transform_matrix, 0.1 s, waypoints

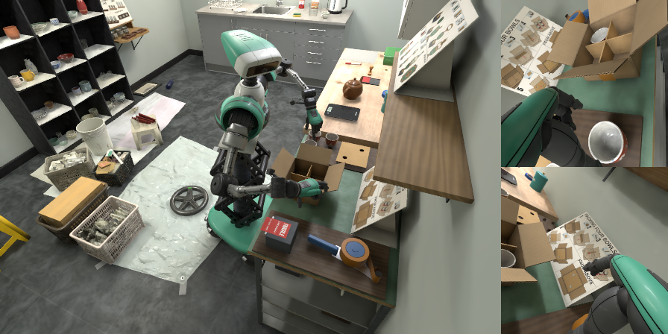R 420 -473 1089, 29 20 -94, 74 58 35, 96, tips 15 -12 123, 24 105 125, 6 106 125, -10 40 66, -21 39 60. L 401 109 980, 0 -1 -100, -46 89 -1, 67, tips 15 10 124, 15 -100 125, 6 -43 74, -10 -40 66, -22 -39 59. Base. Camera 360 -1239 1930, -17 72 -67, 98 20 -4
right matrix: -0.612 0.737 0.288 0.420 0.791 0.580 0.197 -0.473 -0.022 0.348 -0.937 1.089; gripper: 0.096; thumb: 0.015 -0.012 0.123; index: 0.024 0.105 0.125; middle: 0.006 0.106 0.125; ring: -0.010 0.040 0.066; little: -0.021 0.039 0.060
left matrix: -0.890 -0.456 0.004 0.401 -0.456 0.890 -0.008 0.109 0.000 -0.008 -1.000 0.980; gripper: 0.067; thumb: 0.015 0.010 0.124; index: 0.015 -0.100 0.125; middle: 0.006 -0.043 0.074; ring: -0.010 -0.040 0.066; little: -0.022 -0.039 0.059
base: 0.000 0.000 0.000

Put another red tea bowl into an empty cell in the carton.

right matrix: -0.613 0.735 0.290 0.420 0.790 0.580 0.198 -0.473 -0.023 0.350 -0.936 1.088; middle: 0.006 0.107 0.125; little: -0.021 0.039 0.059
left matrix: -0.888 -0.460 -0.008 0.403 -0.460 0.888 0.004 0.109 0.005 0.008 -1.000 0.971; thumb: 0.014 0.009 0.123; index: 0.015 -0.102 0.125; little: -0.021 -0.039 0.058
